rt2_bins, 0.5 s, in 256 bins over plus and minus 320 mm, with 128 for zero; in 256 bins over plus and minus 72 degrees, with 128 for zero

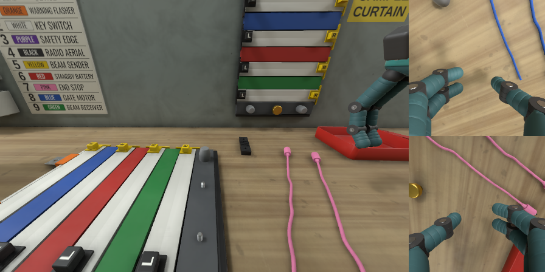R 375 -256 963, -1 0 -100, 98 21 -1, 40, tips 0 -30 146, 12 28 147, -12 28 147. L 441 510 942, 0 -1 -100, 50 86 -1, 36, tips 0 27 146, 12 -26 147, -12 -26 147. Base. Head 0 24. Camera 204 0 1055, 91 0 -41, 0 -100 0

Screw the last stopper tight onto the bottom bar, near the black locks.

0 128 128 128 128 128 128 173 128 128 128 128 128 128 128 128 128 128 128 128 128 128 128 183 128 128 128 128 128 128 128 128 128 84 128 127 128 128
